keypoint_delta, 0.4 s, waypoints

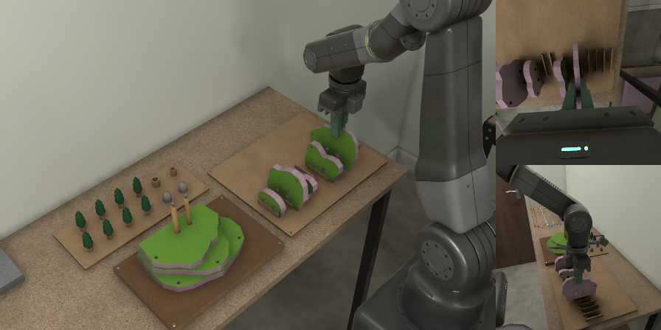R 203 857 1033, 0 100 0, 72 0 69, 8. Base. Camera 972, 0 68 73, 100 1 0

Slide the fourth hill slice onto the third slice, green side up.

R498394491492499511486499504
